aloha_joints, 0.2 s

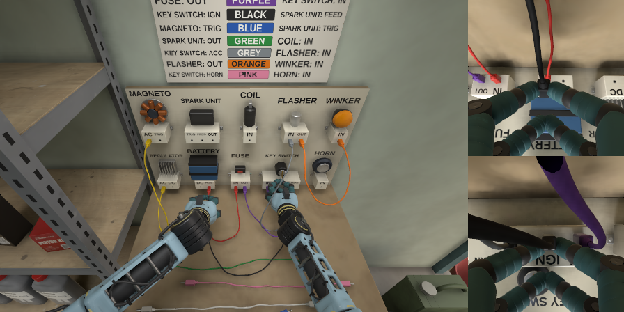R joints 14 0 -14 69 -52 -15 -33, 666 -158 897, 96 1 -27, -1 100 0, 4, tips 18 -8 128, 19 13 130, -19 4 130, -19 -5 130. L joints 21 21 -48 103 -11 -68 -35, 558 89 939, 79 0 -61, 0 100 0, 4, tips 19 8 129, 19 -13 130, -19 -5 131, -19 4 132. Torso joints 792. Base. Head 0 41. Camera 133 0 1501, 76 0 -65, 0 -100 0
[0.365, 0.366, -0.843, 1.800, -0.200, -1.185, -0.607, 0.04, 0.019, 0.008, 0.129, 0.019, -0.013, 0.130, -0.019, -0.005, 0.131, -0.019, 0.004, 0.132, 0.252, -0.008, -0.246, 1.200, -0.903, -0.268, -0.569, 0.04, 0.018, -0.008, 0.128, 0.019, 0.013, 0.130, -0.019, 0.004, 0.130, -0.019, -0.005, 0.130, 0.792, 0.000, 0.000, 0.000, 0.001, 0.714]

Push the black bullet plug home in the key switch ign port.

[0.370, 0.362, -0.842, 1.788, -0.195, -1.180, -0.609, 0.00, 0.019, -0.022, 0.107, 0.019, 0.033, 0.087, -0.019, 0.041, 0.081, -0.019, -0.043, 0.079, 0.291, -0.059, -0.182, 1.127, -1.011, -0.223, -0.526, 0.00, 0.019, 0.024, 0.105, 0.019, -0.034, 0.087, -0.019, -0.039, 0.084, -0.019, 0.038, 0.084, 0.791, 0.000, 0.000, 0.000, 0.003, 0.713]
